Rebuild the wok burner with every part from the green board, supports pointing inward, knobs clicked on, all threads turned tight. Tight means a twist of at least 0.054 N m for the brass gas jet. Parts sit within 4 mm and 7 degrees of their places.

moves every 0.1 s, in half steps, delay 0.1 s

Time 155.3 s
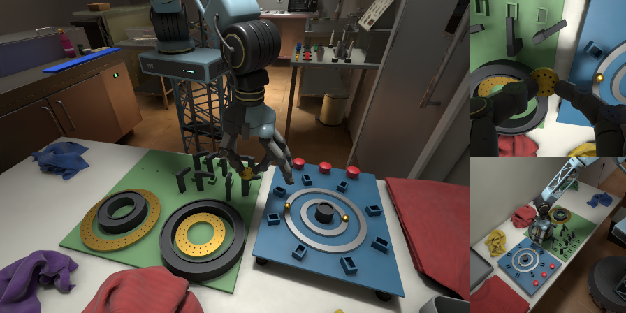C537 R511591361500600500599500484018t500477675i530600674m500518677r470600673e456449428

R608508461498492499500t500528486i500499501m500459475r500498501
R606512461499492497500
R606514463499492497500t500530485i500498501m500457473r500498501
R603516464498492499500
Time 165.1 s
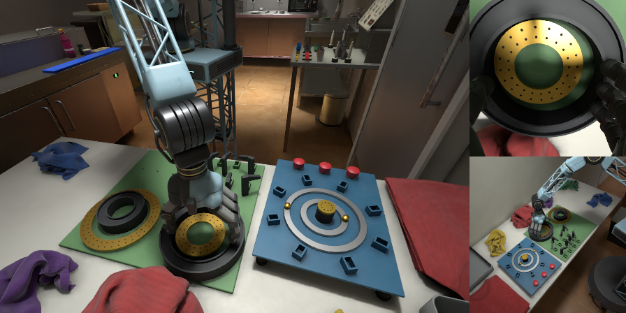C537 R477615337500600500600500501128t500421676i530570678m500572678r470569678e435469412

Rt500503500i500499500m500499500r500498500
Rt500517502i500493501m500492501r500492501
Rt500531502i500486501m500485501r500485501
Rt500542500i500479501m500479501r500479501
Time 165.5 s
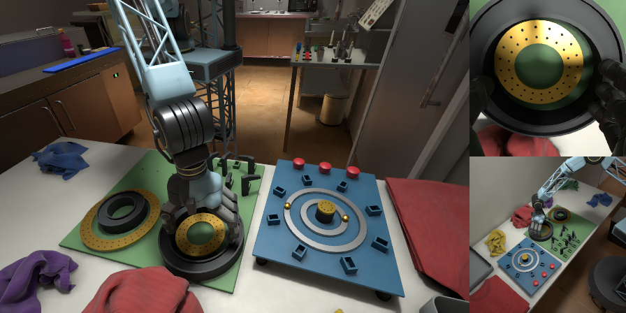C537 R477615337501600500600499501126t500422676i530569678m500572678r470568678e435469412

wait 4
R499498502
R499496502
R499494502
R500492500
R500488500
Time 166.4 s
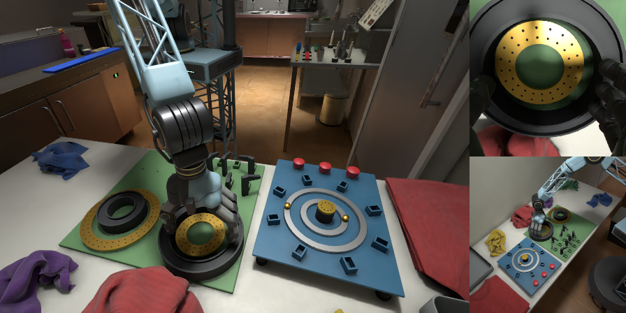C537 R477615337501600500600499501126t500423676i530569678m500571678r470568678e435468412

R500486500
R500484500
R500480500
R500476500
R500474500
R499470502
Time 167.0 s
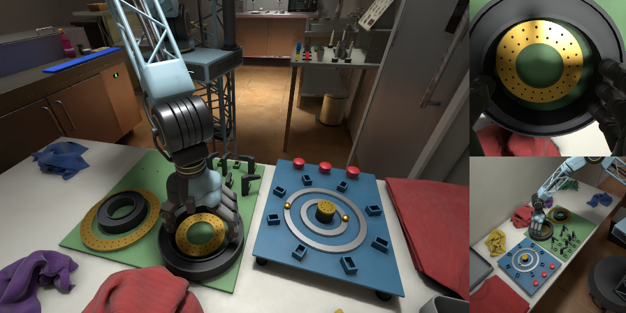C537 R477614337501600500600499501126t500423676i530569678m500571678r470568678e435467413

R499456502
R502450501
R506450500
R514454503
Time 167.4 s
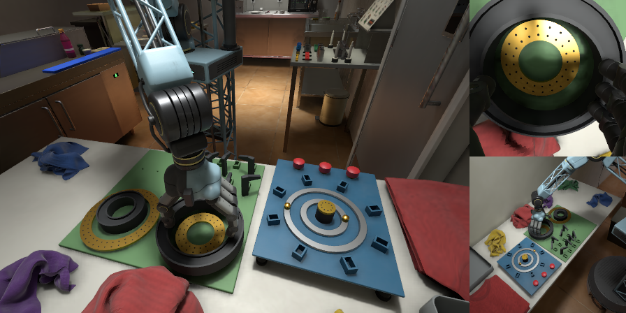C537 R477607337501600500600499501126t500423676i530569678m500571678r470568678e434463415

R525452503
R535450505
R545454507
R555456507
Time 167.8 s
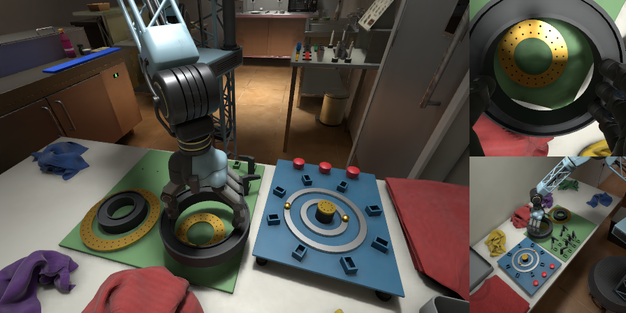C537 R483600338501600500600499500126t500422676i530569678m500571678r470568678e437460418

R568456508500502500500
R574458508
R578464510
R580470510
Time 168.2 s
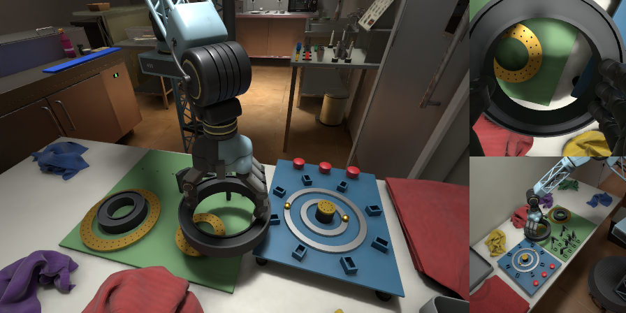C537 R497593339501600500600499499126t500422676i530569678m500571678r470568678e445458419

R584472510500500500500
R587474509500502500500
R588476512
R591480510
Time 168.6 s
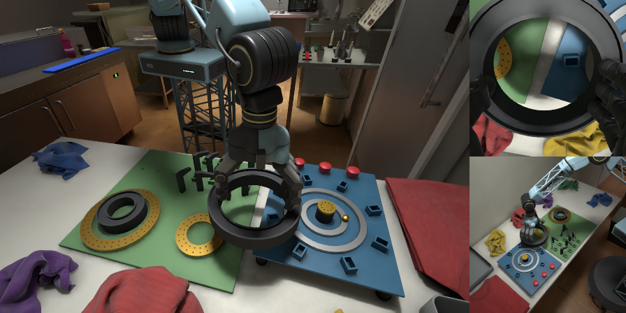C537 R514590341501600500600499498126t500422676i530569678m500571678r470568678e456460419

R592482511500500500500
R592488511500502500500
R592492511
R586496511
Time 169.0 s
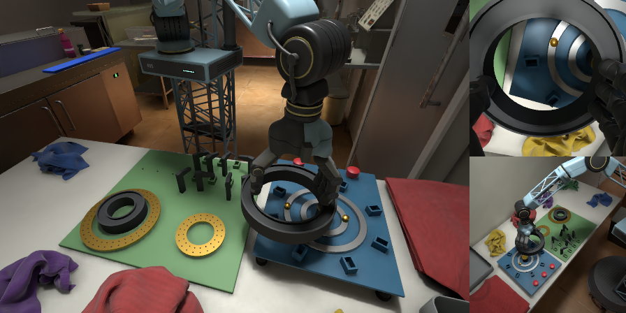C537 R533589343500600501600500497126t500422676i530569678m500571678r470568678e467466419

R580498510
R565502509
R553506508498502499500
R536508506
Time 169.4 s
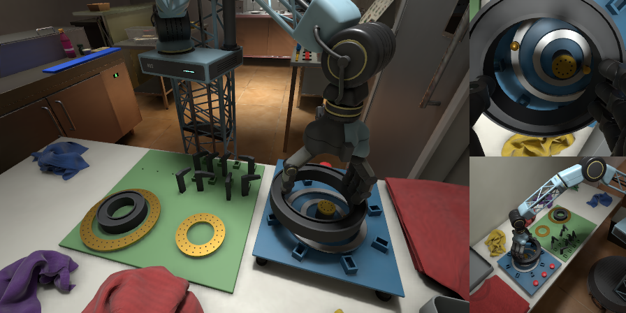C537 R549591344500600500600500497126t500423676i530569678m500571678r470568678e477472419

R525510503
R512508503
R503506503
R499498502
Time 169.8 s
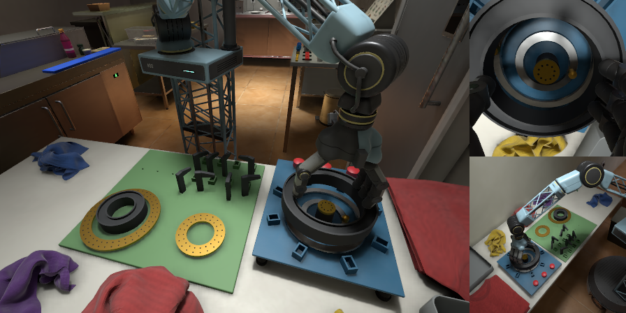C537 R554596345501600500600499496126t500423676i530569678m500571678r470568678e480475419

R499494502
hold
hold
hold
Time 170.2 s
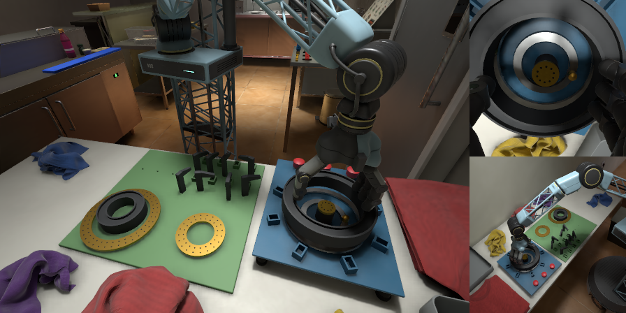C537 R554597345501600500600499496126t500423676i530569678m500571678r470568678e480476418

hold
hold
R497488503
R497486503
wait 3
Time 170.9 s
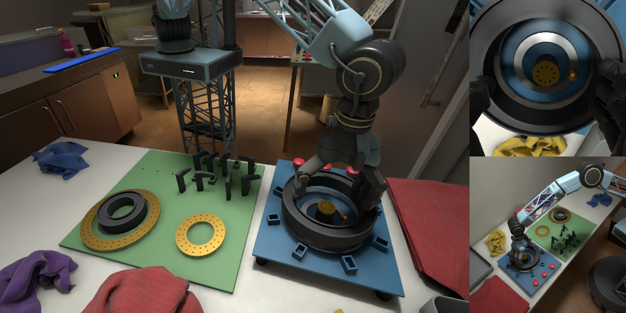C537 R554597345501600500600499496126t500423676i530569678m500571678r470568678e480475418

R501492503
R503496503
R503500503
R499502502
R497502501
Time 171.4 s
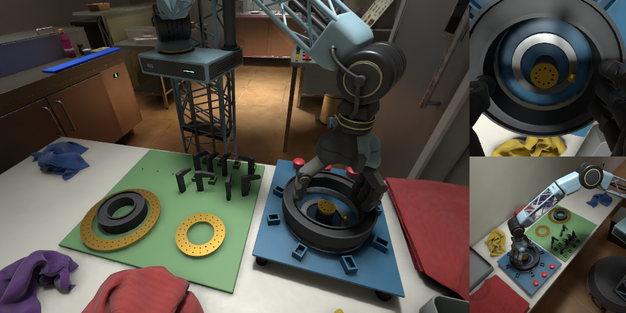C537 R554599345501600500600499496126t500423676i530569678m500571678r470568678e481477418

R499504502
R499506502
R499506502
R499504502
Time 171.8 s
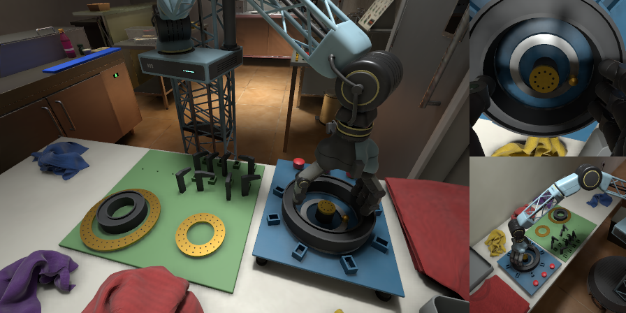C537 R554602345501600500600499496126t500423676i530569678m500571678r470568678e481479417

R499500502
R499498504
R497496501
R499494502
